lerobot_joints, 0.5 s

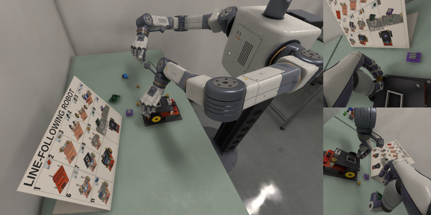R joints 49 59 -42 103 108 -59 -41, 538 -201 188, 12 32 -94, 35 87 34, 27, tips 17 18 106, 16 76 107, 6 44 74, -10 40 66, -22 39 59. L joints 91 16 -107 98 56 -92 121, 557 47 85, 0 0 -100, -82 -58 0, 11, tips 15 -32 124, 24 -57 125, 6 -58 125, -10 -41 61, -21 -40 55. Torso joints 721. Base. Camera 646 549 657, -20 -65 -73, -97 25 4
{"right_j1.pos": 49.0, "right_j2.pos": 59.3, "right_j3.pos": -42.1, "right_j4.pos": 102.7, "right_j5.pos": 107.6, "right_j6.pos": -58.6, "right_j7.pos": -41.3, "right_grip.pos": 28, "right_thumb_x.pos": 16.5, "right_thumb_y.pos": 17.7, "right_thumb_z.pos": 106.3, "right_index_x.pos": 16.2, "right_index_y.pos": 76.0, "right_index_z.pos": 107.2, "right_middle_x.pos": 6.2, "right_middle_y.pos": 43.7, "right_middle_z.pos": 74.2, "right_ring_x.pos": -10.0, "right_ring_y.pos": 40.4, "right_ring_z.pos": 65.7, "right_little_x.pos": -21.6, "right_little_y.pos": 39.3, "right_little_z.pos": 59.2, "left_j1.pos": 91.0, "left_j2.pos": 16.0, "left_j3.pos": -106.8, "left_j4.pos": 98.2, "left_j5.pos": 56.3, "left_j6.pos": -92.3, "left_j7.pos": 121.4, "left_grip.pos": 12, "left_thumb_x.pos": 15.4, "left_thumb_y.pos": -31.7, "left_thumb_z.pos": 124.2, "left_index_x.pos": 23.6, "left_index_y.pos": -57.4, "left_index_z.pos": 125.1, "left_middle_x.pos": 6.3, "left_middle_y.pos": -58.2, "left_middle_z.pos": 125.2, "left_ring_x.pos": -9.7, "left_ring_y.pos": -40.6, "left_ring_z.pos": 61.0, "left_little_x.pos": -20.6, "left_little_y.pos": -39.8, "left_little_z.pos": 54.9, "t1.pos": 721.2, "forward.pos": 0.0, "left.pos": 0.0, "turn_left.pos": 0.0}

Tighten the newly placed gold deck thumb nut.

{"right_j1.pos": 48.8, "right_j2.pos": 59.4, "right_j3.pos": -42.1, "right_j4.pos": 102.6, "right_j5.pos": 107.7, "right_j6.pos": -58.6, "right_j7.pos": -41.6, "right_grip.pos": 28, "right_thumb_x.pos": 16.6, "right_thumb_y.pos": 17.6, "right_thumb_z.pos": 106.2, "right_index_x.pos": 16.2, "right_index_y.pos": 75.9, "right_index_z.pos": 107.3, "right_middle_x.pos": 6.3, "right_middle_y.pos": 43.7, "right_middle_z.pos": 74.3, "right_ring_x.pos": -10.1, "right_ring_y.pos": 40.3, "right_ring_z.pos": 65.4, "right_little_x.pos": -21.1, "right_little_y.pos": 39.4, "right_little_z.pos": 59.3, "left_j1.pos": 96.1, "left_j2.pos": 31.6, "left_j3.pos": -114.0, "left_j4.pos": 106.2, "left_j5.pos": 53.2, "left_j6.pos": -47.2, "left_j7.pos": 65.9, "left_grip.pos": 0, "left_thumb_x.pos": 17.1, "left_thumb_y.pos": -52.3, "left_thumb_z.pos": 116.7, "left_index_x.pos": 21.7, "left_index_y.pos": -48.9, "left_index_z.pos": 121.9, "left_middle_x.pos": 6.0, "left_middle_y.pos": -48.6, "left_middle_z.pos": 120.9, "left_ring_x.pos": -9.7, "left_ring_y.pos": -41.1, "left_ring_z.pos": 57.8, "left_little_x.pos": -21.0, "left_little_y.pos": -40.8, "left_little_z.pos": 51.4, "t1.pos": 722.7, "forward.pos": 0.0, "left.pos": 0.1, "turn_left.pos": 0.0}
